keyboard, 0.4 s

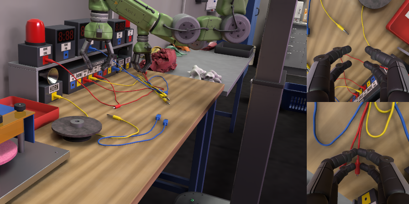R -23 432 1776, 5 100 -7, -88 1 -47, 0, tips 19 -6 144, 18 5 144, -18 10 145, -18 -12 145. L -169 281 1169, 0 100 0, -99 0 -14, 27, tips 19 22 147, 18 -21 146, -18 -21 146, -18 21 146. Base. Camera 461, 3 32 95, 100 -9 0

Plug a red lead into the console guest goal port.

R> a19 r32 s52 i2 q14 j1 L> d1 s1
